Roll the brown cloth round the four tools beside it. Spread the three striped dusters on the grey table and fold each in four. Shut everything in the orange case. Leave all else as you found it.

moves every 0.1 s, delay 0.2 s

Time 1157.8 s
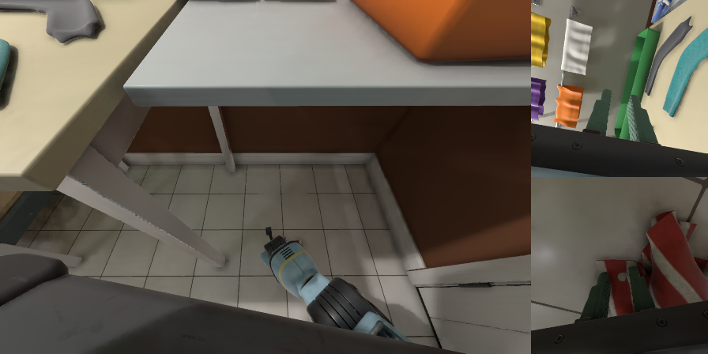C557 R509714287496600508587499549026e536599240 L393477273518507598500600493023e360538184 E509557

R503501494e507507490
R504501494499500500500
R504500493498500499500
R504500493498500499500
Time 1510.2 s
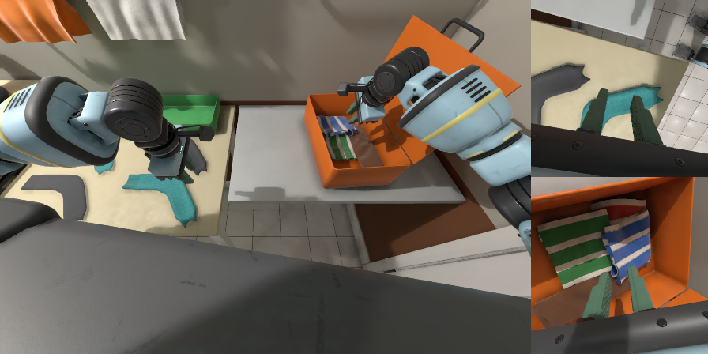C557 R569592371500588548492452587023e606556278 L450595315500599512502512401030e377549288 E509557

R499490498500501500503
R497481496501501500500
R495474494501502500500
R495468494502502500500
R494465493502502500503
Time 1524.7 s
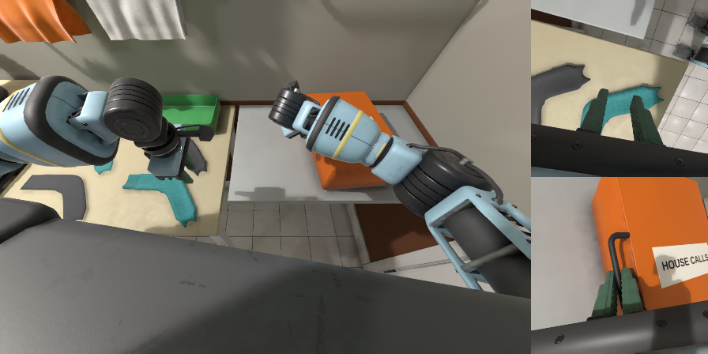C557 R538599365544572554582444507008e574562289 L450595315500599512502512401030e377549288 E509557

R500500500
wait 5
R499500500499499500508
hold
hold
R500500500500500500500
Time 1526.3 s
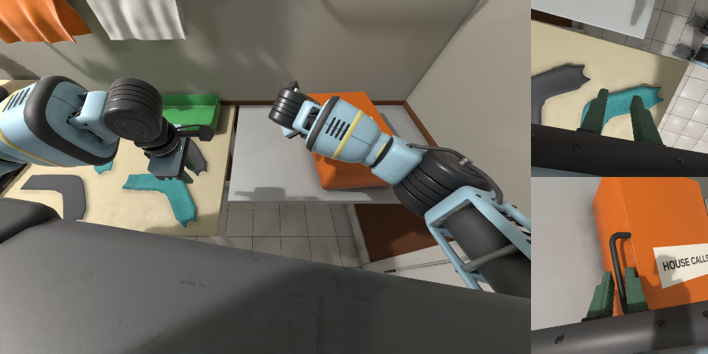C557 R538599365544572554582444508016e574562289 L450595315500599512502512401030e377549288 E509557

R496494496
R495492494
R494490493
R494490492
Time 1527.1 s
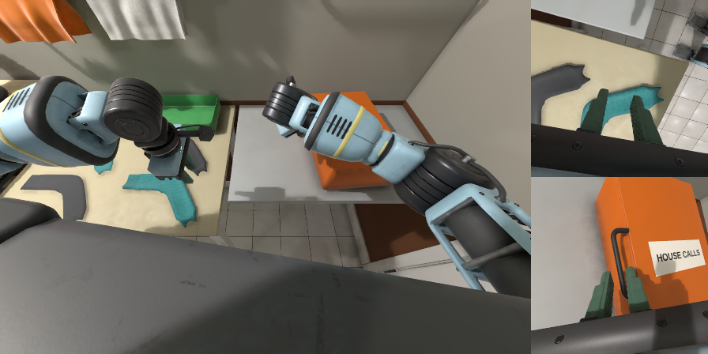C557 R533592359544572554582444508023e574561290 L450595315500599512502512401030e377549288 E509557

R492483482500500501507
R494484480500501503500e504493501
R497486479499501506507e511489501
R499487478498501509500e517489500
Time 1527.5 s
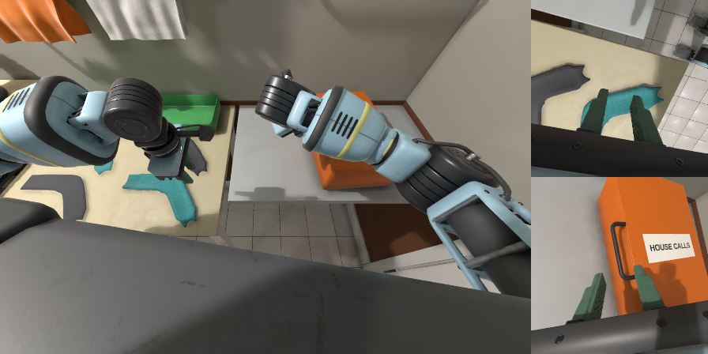C557 R530585351542573554584446508038e575559290 L450595315500599512502512401030e377549288 E509557

R501488476498501511506e520489498
R501487475499501512500e523486497
R501487476499501512506e524486496
R501489476498501512500e522487496
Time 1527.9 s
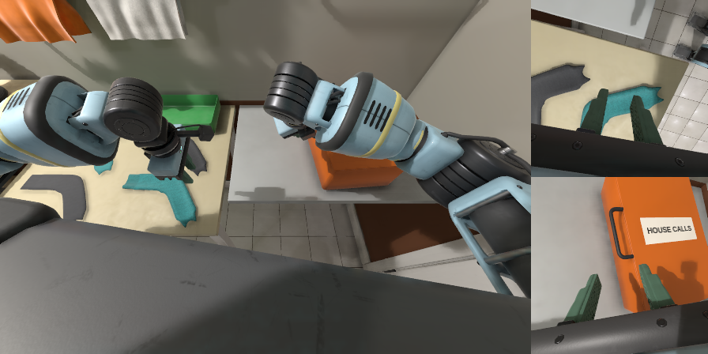C557 R530579340531580552591459508051e583553289 L450595315500599512502512401030e377549288 E509557

R501490480498501510503e518488496
R501493485498500508500e514492496
R500496492499500505500e509495497
R500499497
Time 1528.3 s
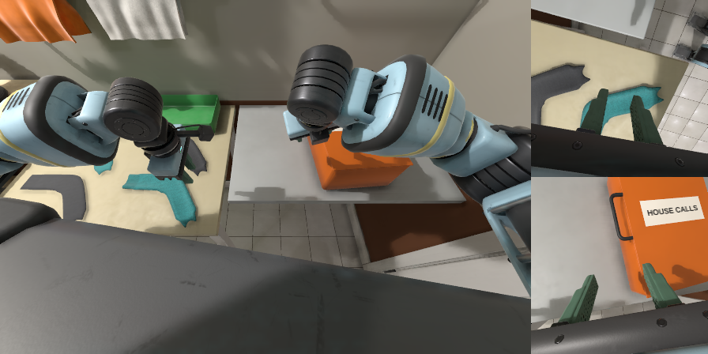C557 R530575331520585550596473508060e591549288 L450595315500599512502512401030e377549288 E509557

hold
hold
hold
hold
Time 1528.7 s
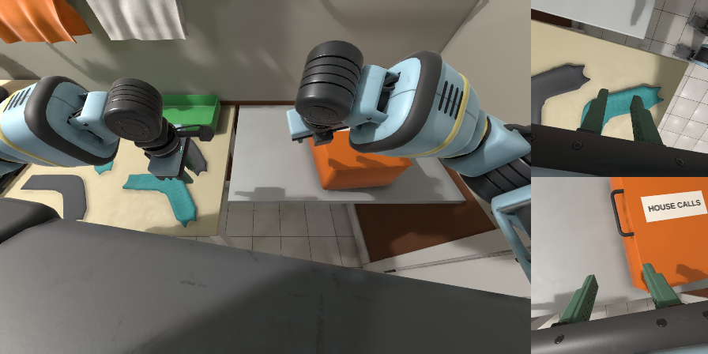C557 R530575330518585549597475508060e592548287 L450595315500599512502512401030e377549288 E509557

hold
hold
hold
hold
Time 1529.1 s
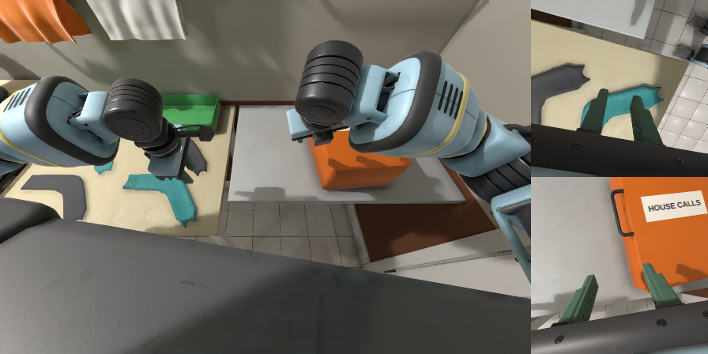C557 R530575331518585549597475508060e592548287 L450595315500599512502512401030e377549288 E509557

hold
hold
hold
hold
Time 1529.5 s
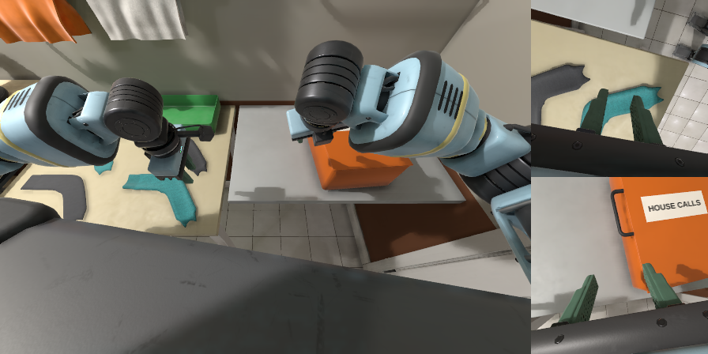C557 R530575331518585549597475508060e592548287 L450595315500599512502512401030e377549288 E509557

done
